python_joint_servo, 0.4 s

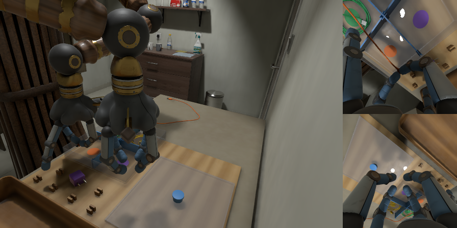R joints 47 79 -109 89 79 -70 -127, 715 -288 164, 0 1 -100, -99 14 0, 33, tips 0 -26 179, 26 0 179, 0 26 179, -26 0 179. L joints -3 60 -102 87 60 -79 -83, 455 -221 73, -1 1 -100, 100 2 -1, 5, tips 0 12 162, 132 0 169, 0 -12 162, -122 0 174. Torso joints 513. Base. Camera 950 -591 483, -37 81 -45, 89 44 7
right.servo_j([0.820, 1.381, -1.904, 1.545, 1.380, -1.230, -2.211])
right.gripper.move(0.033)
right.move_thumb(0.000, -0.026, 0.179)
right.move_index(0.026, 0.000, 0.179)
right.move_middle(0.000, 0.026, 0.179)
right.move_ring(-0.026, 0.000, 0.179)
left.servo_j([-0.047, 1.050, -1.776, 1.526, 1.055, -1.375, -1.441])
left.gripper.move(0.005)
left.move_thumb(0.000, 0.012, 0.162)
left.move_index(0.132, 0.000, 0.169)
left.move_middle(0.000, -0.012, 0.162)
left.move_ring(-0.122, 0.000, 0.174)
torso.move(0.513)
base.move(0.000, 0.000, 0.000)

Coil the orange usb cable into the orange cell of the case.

right.servo_j([0.820, 1.381, -1.904, 1.544, 1.380, -1.229, -2.212])
right.move_thumb(0.000, -0.027, 0.179)
right.move_ring(-0.027, 0.000, 0.179)
left.servo_j([-0.050, 1.028, -1.785, 1.495, 1.030, -1.344, -1.451])
left.gripper.move(0.000)
left.move_thumb(0.000, 0.010, 0.160)
left.move_index(0.133, 0.000, 0.169)
left.move_middle(0.000, -0.010, 0.161)
